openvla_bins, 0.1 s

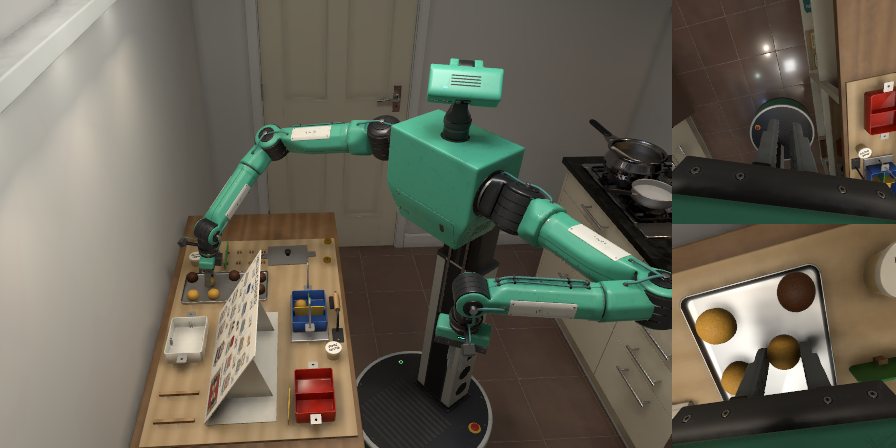R -442 193 1925, -11 81 58, -2 -58 81, 37. L 270 314 1244, -2 82 58, -95 -20 24, 14. Base. Camera 1308, 2 -82 -57

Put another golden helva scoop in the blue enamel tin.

128 121 123 128 128 128 83 128 128 128 128 128 128 33 128 128 128
